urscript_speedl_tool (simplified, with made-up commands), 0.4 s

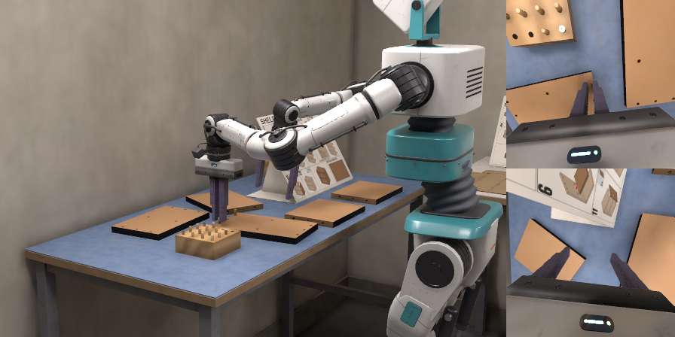R 64 544 2257, -13 97 23, 83 23 -50, 101. L -95 566 2022, 0 100 0, -86 0 51, 12. Base. Camera 605, 0 21 98, 100 0 0

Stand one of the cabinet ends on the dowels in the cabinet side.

right: speedl(in_tool([0.008, 0.051, -0.037, -0.14, -0.17, -1.21]), a=5)
right: rq_move(1)
left: speedl(in_tool([-0.040, -0.044, -0.050, -0.01, 0.00, -0.23]), a=5)
left: rq_move(97)
set_base([0.000, 0.000, 0.000])
